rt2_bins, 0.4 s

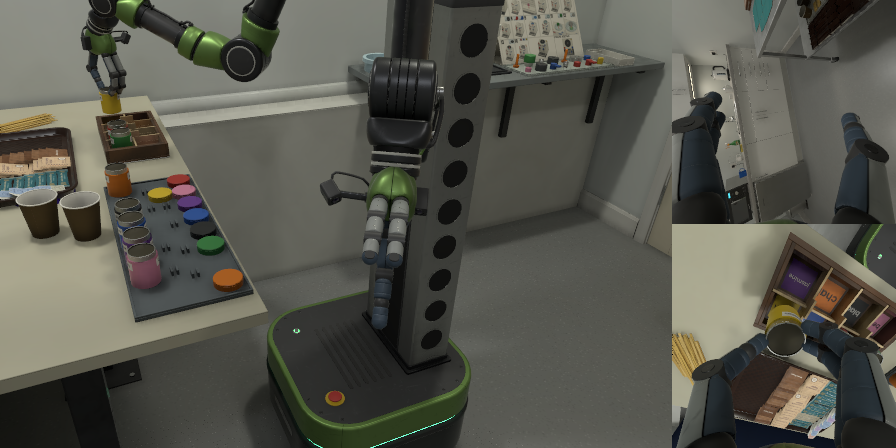R 518 -532 876, 0 2 -100, -54 84 2, 35, tips 0 -26 145, 12 26 147, -12 27 147. L 323 599 953, 48 75 -45, -25 -38 -89, 126, tips 0 75 145, 12 -74 147, -12 -74 147. Base. Camera 573 1020 1306, -36 -79 -50, -91 41 3

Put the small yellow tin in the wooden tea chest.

0 128 128 103 130 129 128 213 128 128 128 128 128 128 128 128 128 128 128 128 128 128 128 0 128 128 128 128 128 128 128 128 128 128 128 128
